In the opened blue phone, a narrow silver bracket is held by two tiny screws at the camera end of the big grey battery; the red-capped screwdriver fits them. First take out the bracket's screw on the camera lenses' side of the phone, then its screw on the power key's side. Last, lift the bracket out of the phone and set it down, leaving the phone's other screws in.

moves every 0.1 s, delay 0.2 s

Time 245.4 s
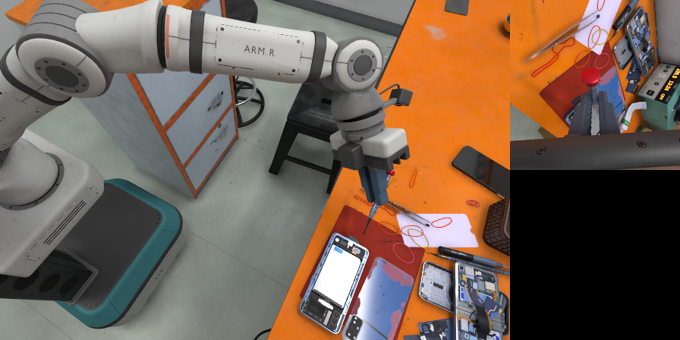C562 R555608291532574441550434444008e443556325

R492517508491479530500
R491516508493479529500
R492514508495482525500
R493510506497486520500
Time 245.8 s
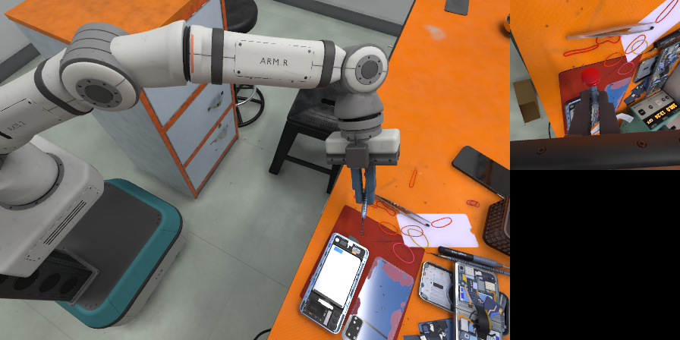C562 R552615294518576438586457473008e448566327

R495508505498490515500
R497506503498493510500
R498508501
R499510500500499501500
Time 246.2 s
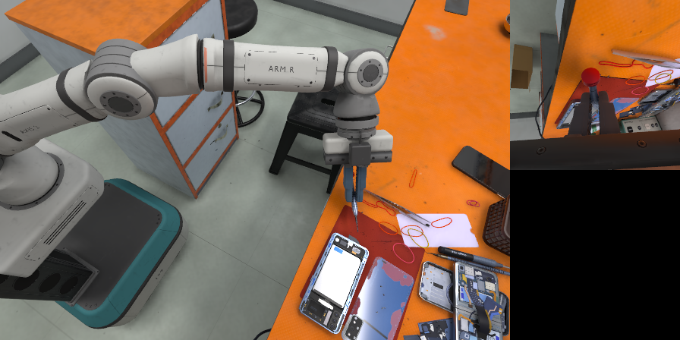C562 R549620297508577437599485495008e451573329

R500510500
R501509500
hold
hold
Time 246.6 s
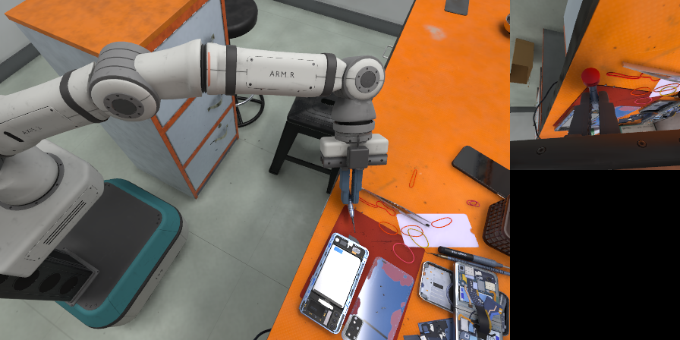C562 R548624297507577436599489498008e451574329

hold
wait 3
R499500500500500500505
hold
hold
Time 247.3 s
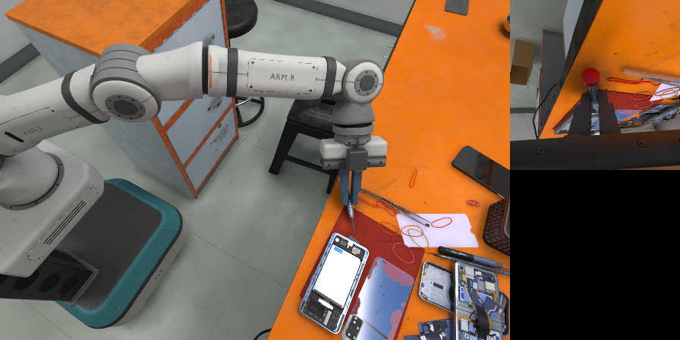C562 R549625297507577436599489498008e451575329

hold
hold
hold
R500500500500500500508
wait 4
R500500500
R500501500
hold
R500502500
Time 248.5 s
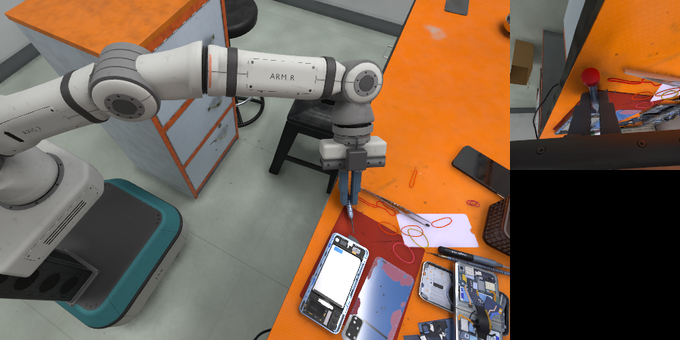C562 R548625297507577436599489498009e451574329

R500502500
R500502500
R500502500
R500502500
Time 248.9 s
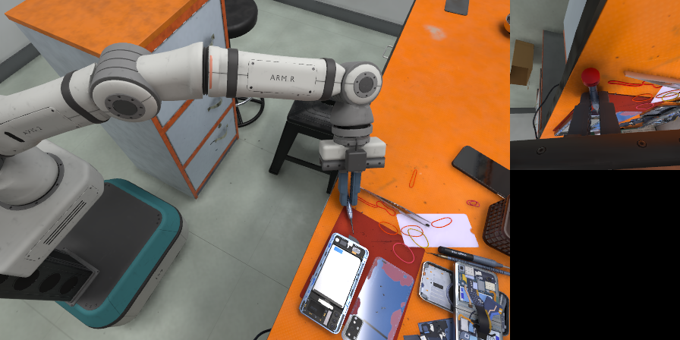C562 R548626297507577436599489498009e451575329

R500502500
R500502500
R500500500
hold
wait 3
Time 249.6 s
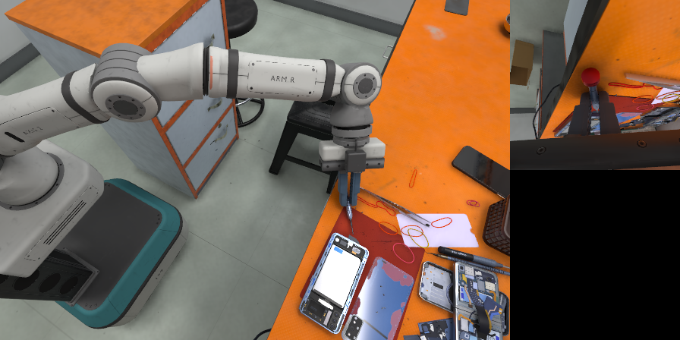C562 R549627297507577436599489498009e451575329

hold
R501500500500500501510
R502500500500499501511
R503499500
R501499500500500500504
hold
R499497500
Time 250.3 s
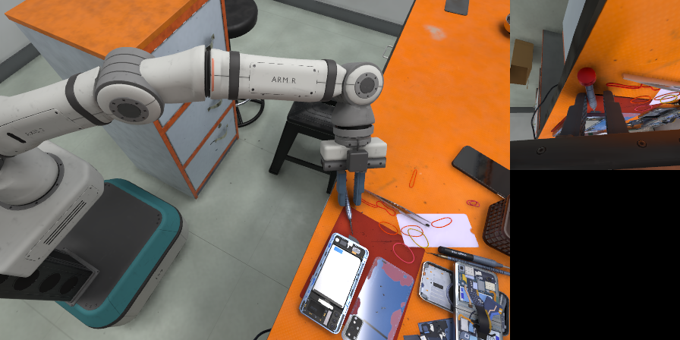C562 R549627297507577436599490499020e452577329

R498492500
R497486500
R498479500
R499475500
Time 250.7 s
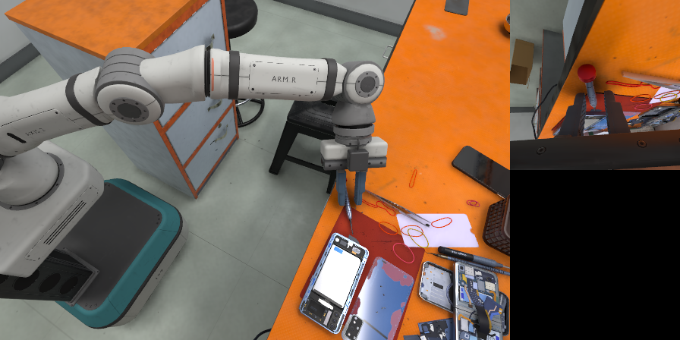C562 R549625297507577436599490499022e452576329

R500482500
hold
hold
hold
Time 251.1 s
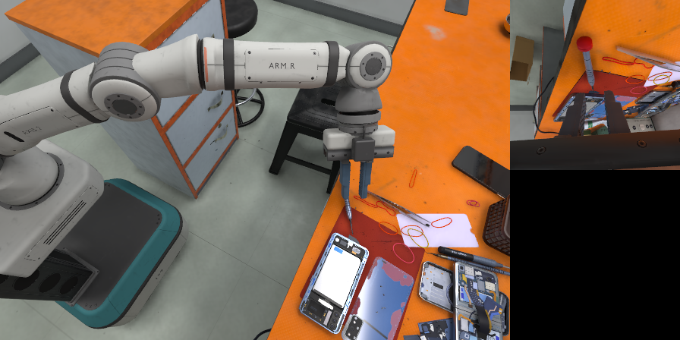C562 R548617297507577436599490499022e451574329

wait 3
R506498497498496500497
R512497493497490499497
R519497491494482498500
R524495491492476498500
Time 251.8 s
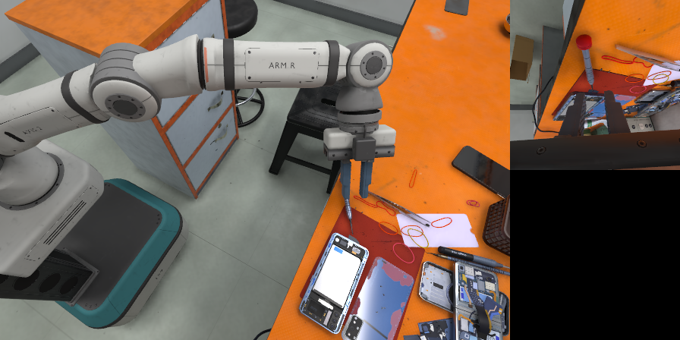C562 R549617297508576436599490501019e451575329

R528495494491471498500
R528496498490468499500
R523496505490466499500
R519498511490466500500
